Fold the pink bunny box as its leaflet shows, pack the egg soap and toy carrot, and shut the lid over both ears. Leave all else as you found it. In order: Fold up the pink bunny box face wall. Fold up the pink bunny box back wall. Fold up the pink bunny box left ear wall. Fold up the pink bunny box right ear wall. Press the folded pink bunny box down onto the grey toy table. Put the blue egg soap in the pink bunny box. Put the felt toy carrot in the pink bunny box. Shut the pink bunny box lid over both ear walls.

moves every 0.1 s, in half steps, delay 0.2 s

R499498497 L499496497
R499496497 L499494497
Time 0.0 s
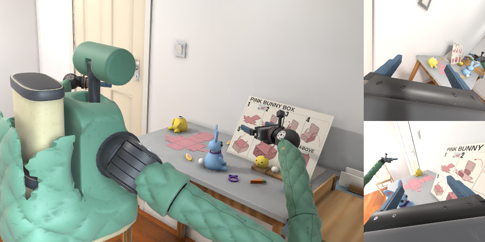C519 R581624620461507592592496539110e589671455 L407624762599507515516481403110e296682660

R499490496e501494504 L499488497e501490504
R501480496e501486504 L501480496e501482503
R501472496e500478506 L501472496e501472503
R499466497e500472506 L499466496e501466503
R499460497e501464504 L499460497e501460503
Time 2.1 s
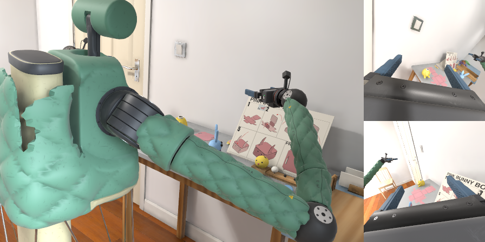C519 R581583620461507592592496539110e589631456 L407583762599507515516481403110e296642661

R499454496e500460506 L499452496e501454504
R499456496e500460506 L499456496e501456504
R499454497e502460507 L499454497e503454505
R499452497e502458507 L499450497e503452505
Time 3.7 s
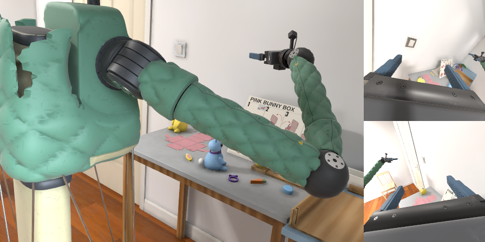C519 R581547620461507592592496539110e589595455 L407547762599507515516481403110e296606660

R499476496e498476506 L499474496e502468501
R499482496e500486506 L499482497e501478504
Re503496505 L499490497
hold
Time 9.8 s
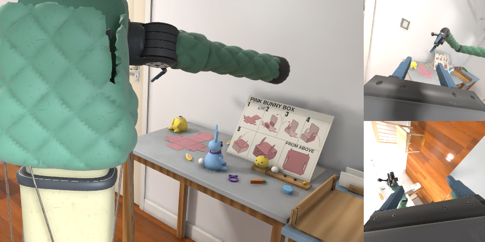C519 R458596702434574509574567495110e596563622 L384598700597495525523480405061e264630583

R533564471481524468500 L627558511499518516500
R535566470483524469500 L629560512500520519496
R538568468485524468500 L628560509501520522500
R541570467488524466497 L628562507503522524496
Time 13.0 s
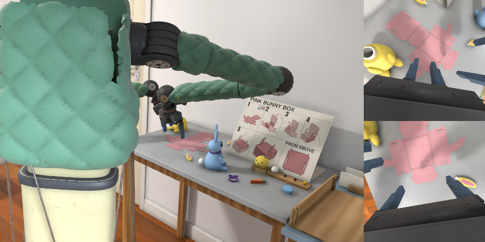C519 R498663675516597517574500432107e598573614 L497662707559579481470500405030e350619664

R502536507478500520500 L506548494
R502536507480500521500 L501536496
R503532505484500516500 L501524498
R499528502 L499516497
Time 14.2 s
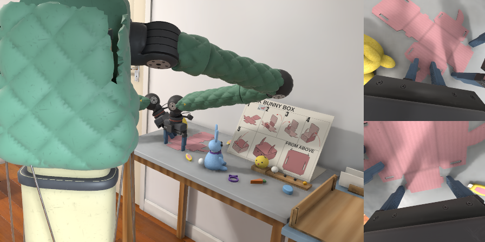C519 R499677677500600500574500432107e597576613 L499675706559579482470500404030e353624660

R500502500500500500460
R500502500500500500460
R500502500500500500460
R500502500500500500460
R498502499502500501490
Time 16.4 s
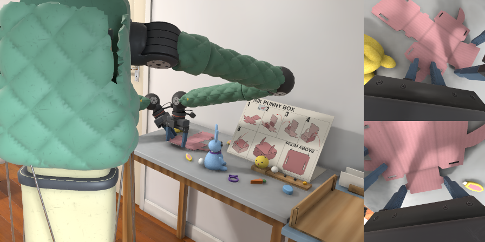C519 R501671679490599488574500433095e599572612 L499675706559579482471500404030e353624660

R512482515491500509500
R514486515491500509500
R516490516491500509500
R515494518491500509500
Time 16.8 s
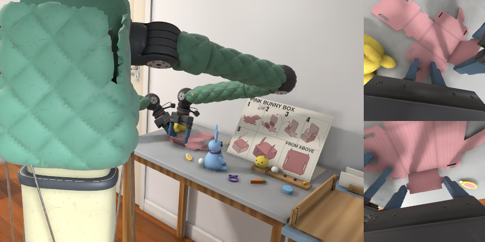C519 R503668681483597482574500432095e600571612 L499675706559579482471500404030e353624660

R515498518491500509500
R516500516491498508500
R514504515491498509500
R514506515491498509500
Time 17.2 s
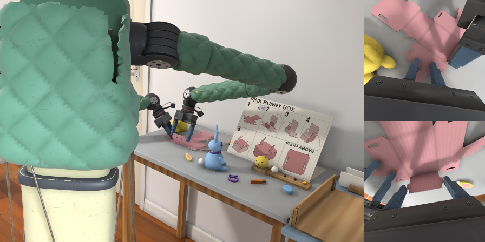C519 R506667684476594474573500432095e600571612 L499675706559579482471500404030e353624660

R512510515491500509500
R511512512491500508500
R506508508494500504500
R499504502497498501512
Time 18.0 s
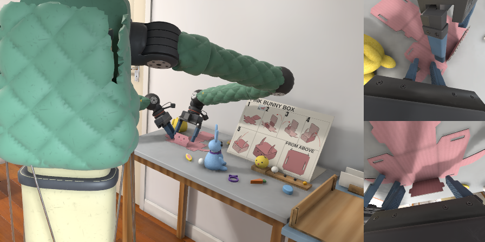C519 R510670689468588465574501433107e598573614 L499675706559579482471500404030e353624660

R500472500509500491500
R503450503516500482500
R516446516522500478500
R530458531525500477500
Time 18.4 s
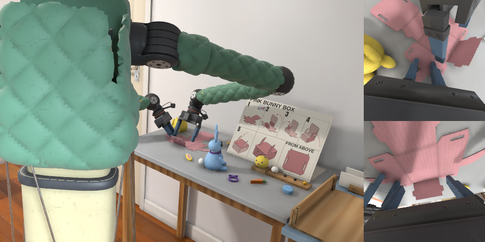C519 R510666689472591469574500432107e599570613 L499675706559579482471500404030e353624660

R548474552527500477500e502478507
R561492565525500477500
R564516568525500477500
R552538558522500480500
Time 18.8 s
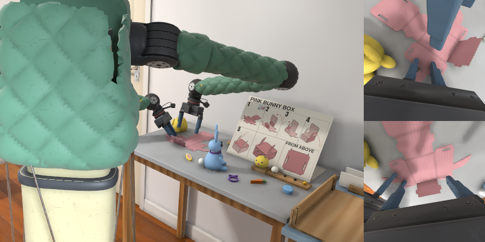C519 R520660699489599489574500432107e601565612 L499675706559579482471500404030e353624660

R533554534515500486500
R514560515509500491500
R502552501
R499536497
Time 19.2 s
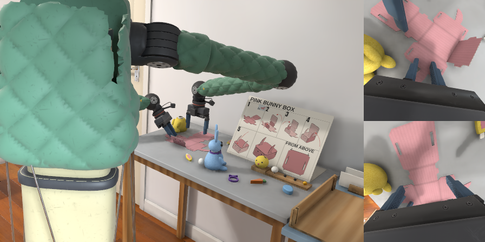C519 R527668708499600499574500432107e599568614 L499675706559579482471500404030e353624660

R499520497
R499514497
R498510499
R498506499
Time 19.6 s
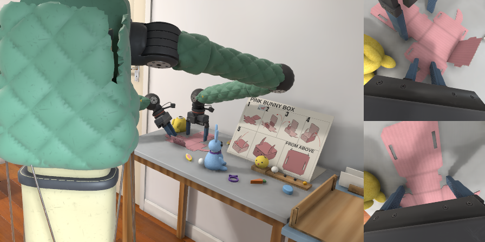C519 R527676708500600500574500432107e598571615 L499675706559579482471500404030e353624660

R498504499
R499502497
R499502497500500500460
R499502497500500500460
R499502497500500500460
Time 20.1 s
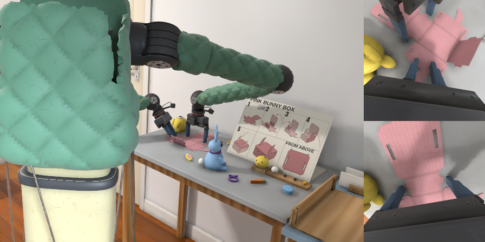C519 R527677708500600500574500432107e598572615 L499675706559579482471500404030e353624660

R498504499502500501490
R498502499500500500490
R498502499500500500490
hold
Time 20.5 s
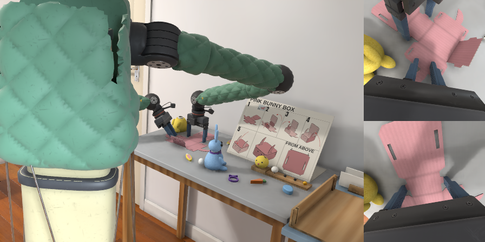C519 R527677708500600500574500433095e598572615 L499675706559579482471500404030e353624660

hold
hold
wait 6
R498492499506500494500
R497482497515500486500e501490504
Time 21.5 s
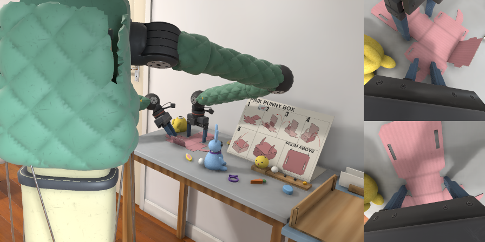C519 R527677708500600500574500433095e598572615 L499675706559579482471500404030e353624660

R495474496520500484500e502490501
R492468493521500482500
R489468490521500482500
R487472489521498482500
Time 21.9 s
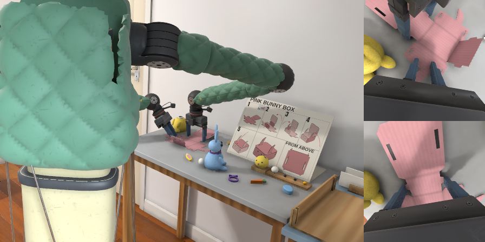C519 R527675707510599511574500432095e599570614 L499675706559579482470500405030e353624660

R485476487523500482500
R485478487522500484500
R484482484520500484500
R482484484521500482500
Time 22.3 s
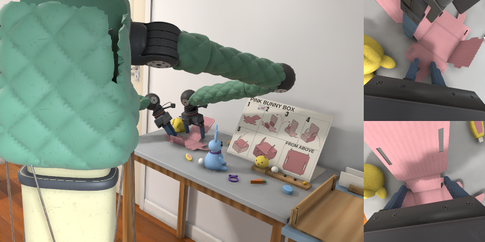C519 R525670705524594526574499433095e599570613 L499675706559579481470500405030e353624660

R482488484520502484500
R482488484520502484500
R487492489514502490500
R491494495507500498515
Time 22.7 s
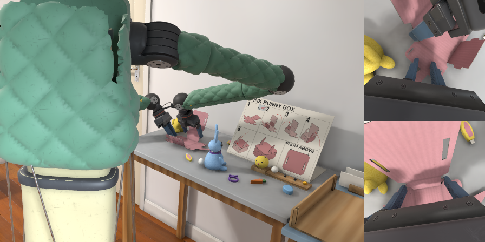C519 R523668702535585538574499433095e598573614 L499675706559579481470500405030e353624660

hold
hold
hold
R499498497
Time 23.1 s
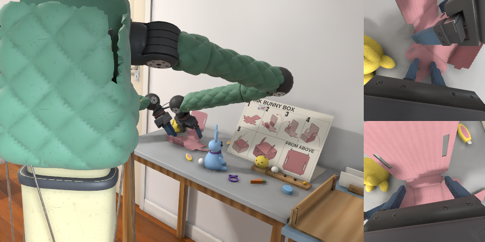C519 R522668702538583542574500433110e598574614 L499675706559579481470500405030e353624660

hold
hold
R508496501498486499500
R518494502498472499500e518476479
R525492502500466500500e523470470
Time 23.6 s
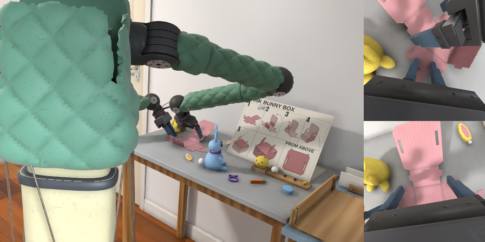C519 R522668702537583542575501433110e598573613 L499675706559579481470500405030e353624660

R525490502500464500500
R522492503500464500500
R522494503500464500500
R523498501500464500500
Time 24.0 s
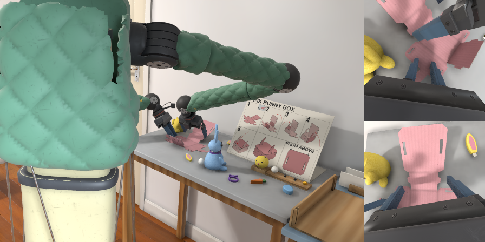C519 R527667702526583549589500454110e604567605 L499675706559579481470500405030e353624660

R522500499502464501500
R520504498504466501500
R518506497504466501500
R516508497504464499500
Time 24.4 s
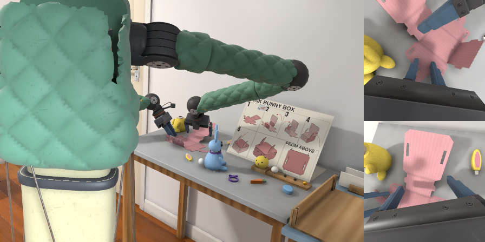C519 R532667703512583555598500478110e608562596 L499675706559579481470500405030e353624660

R518508496504464499500e509482480
R518508496506466500500
R518508496506466500500
R515512492506466500500
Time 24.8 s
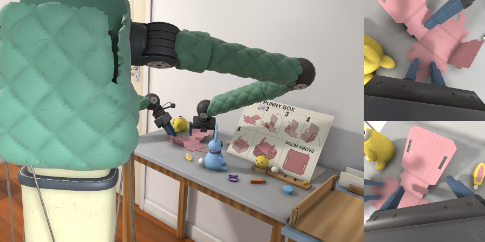C519 R536669703496581559600500506110e610559590 L499675706559579481470500405030e353624660

R513510494506464502500
R512510496508466503500
R507508498508466503500
R494504504506468502500
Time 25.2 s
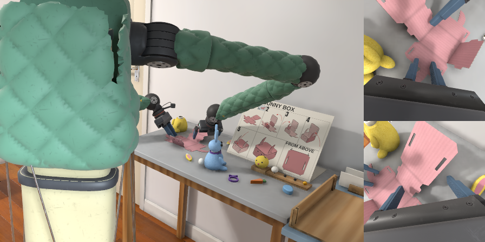C519 R539672702483578560596500528110e612556586 L499675706559579481470500405030e353624660

R482498511506474502500
R474498515506480502500
R473494510504484501500
R475478498503486503500e495478528
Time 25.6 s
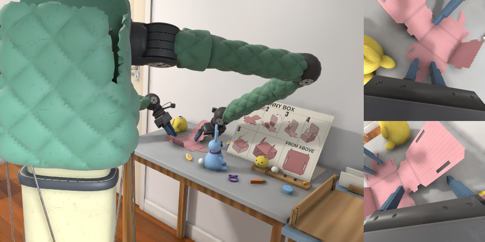C519 R537673704468575558587500549110e611555588 L499675706559579481470500405030e353624660

R476464484503486503500e499468515
R473456472498484499500e502462507
R470458463492482493500e501472503
R464460456494480494500e504486489
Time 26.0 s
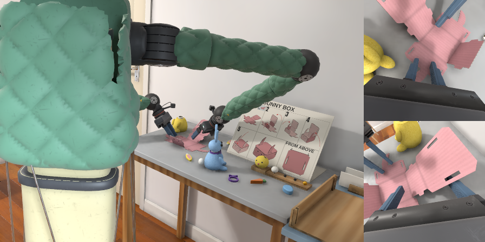C519 R533668702461574555582500557110e612550589 L499675706559579481470500405030e353624660

R460468449496480499500e504498480
R455472445498482499500e506502477
R450476447500484500500e501502490
R446488448e501502498
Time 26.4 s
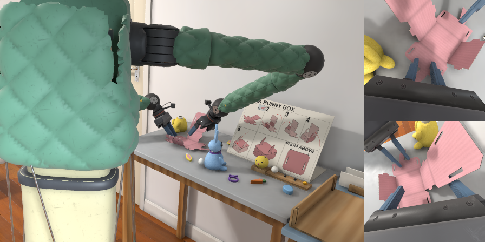C519 R527661693457577548574500567110e613548583 L499675706559579481470500405030e353624660

R446494454
R449500462
R456506466
R472510478506498494500
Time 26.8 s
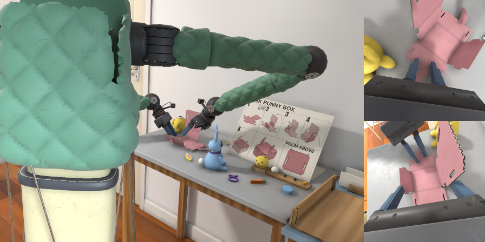C519 R515659683455577546571499571110e614549581 L499675706559579481470500405030e353624660

R485514489513498487500
R493514496516500484500
R497514501516502484500
R509518511
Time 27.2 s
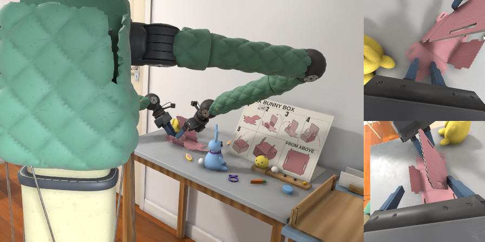C519 R512662680459576550570491571110e613552582 L499675706559579481470500405030e353624660

R517524518499500502500
R522530522491500509500
R522532522487500513500
R517530518487500513500
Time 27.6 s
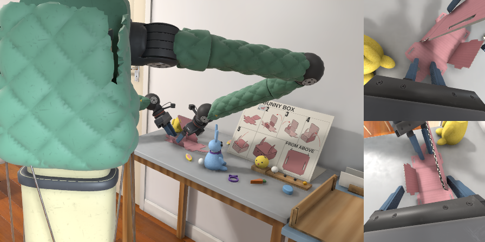C519 R514666683462576553570486570110e613554584 L499675706559579481470500405030e353624660

R513528513488500511500
R506522506491500508500e490490541
R501514503497500503497e492496531
R499510497e495498521
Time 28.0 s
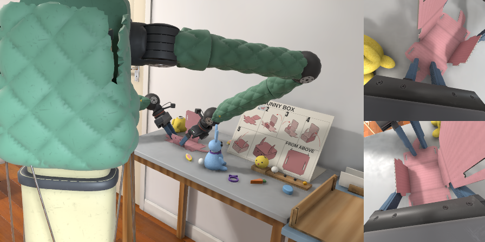C519 R518673687455577546570499571110e611553590 L499675706559579481470500405030e353624660

R497508497500500500500e493504521
R496502499500500500497
hold
R497498497500500500497
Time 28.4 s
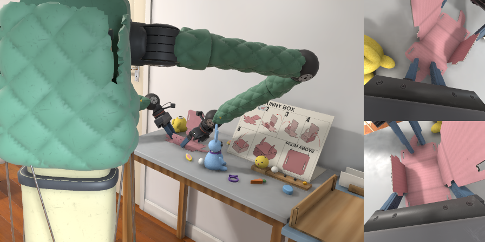C519 R518675687455576546570499571104e611553591 L499675706559579481470500405030e353624660

hold
R496498499500500500497
hold
R496498499500500500497
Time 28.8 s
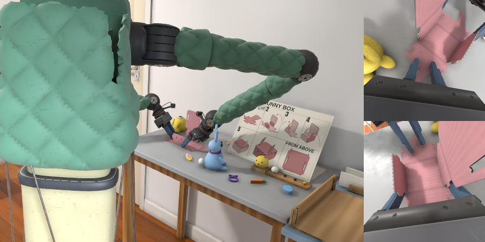C519 R518675687454577545570500571098e611553591 L499675706559579481470500405030e353624660

hold
R497498497500500500497
R497498497500500500496 L496506499
R497498497500500500509 L493494502
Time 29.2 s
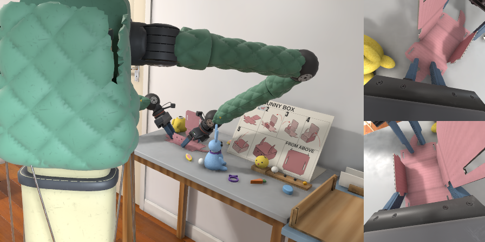C519 R518675687454577545570500571097e611553592 L499675706559579481470500405030e353624660

L489480507
L486466510
L489460509500502500506
R495494496 L487472506497512495500
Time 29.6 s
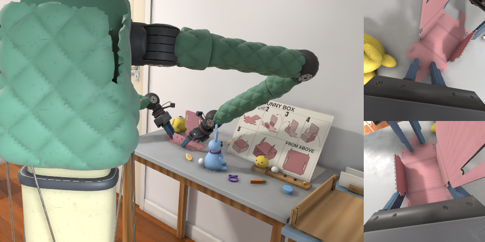C519 R518675687454576545570500571097e611553591 L498672708558579482470500404030e352622661

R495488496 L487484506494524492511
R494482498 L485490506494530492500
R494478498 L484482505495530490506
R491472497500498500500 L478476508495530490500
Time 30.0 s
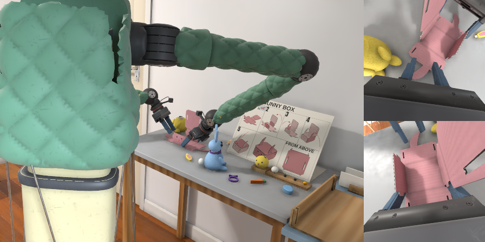C519 R518673687454577545570500571098e611552591 L495668709558576471457498410041e352620663

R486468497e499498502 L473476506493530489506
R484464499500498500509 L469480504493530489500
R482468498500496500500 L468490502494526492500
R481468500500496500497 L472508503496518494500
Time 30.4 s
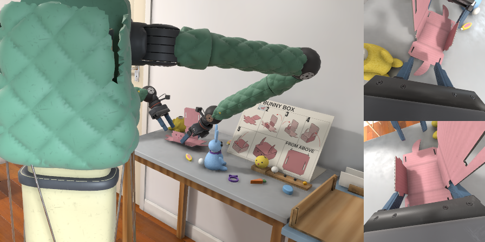C519 R517668687454577545570500572100e612551588 L491665711557570457441499419053e354618664

R482474498500496500500 L476526503497510497500
R486480497 L484540499
R491486497 L491540497
L502526488
